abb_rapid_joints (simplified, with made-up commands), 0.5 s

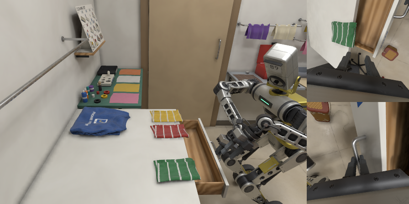R joints 98 -14 -113 85 73 -73 21, 426 119 702, 45 -5 -89, 88 -11 45, 12. L joints 102 71 -84 108 82 -75 -59, 510 325 903, 56 -7 -82, -81 11 -57, 43. Torso joints 216. Base. Camera 960 928 1526, -15 -87 -48, -99 16 2
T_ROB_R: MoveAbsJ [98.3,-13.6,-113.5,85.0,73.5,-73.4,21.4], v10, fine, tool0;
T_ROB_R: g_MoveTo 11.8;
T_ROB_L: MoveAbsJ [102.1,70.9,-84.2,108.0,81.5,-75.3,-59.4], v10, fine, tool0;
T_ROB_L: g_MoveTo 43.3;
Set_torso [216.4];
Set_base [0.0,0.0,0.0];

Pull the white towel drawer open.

T_ROB_R: MoveAbsJ [98.1,-14.1,-112.4,87.1,74.4,-74.9,23.7], v50, fine, tool0;
T_ROB_R: g_MoveTo 0.5;
Set_base [0.2,0.0,0.0];
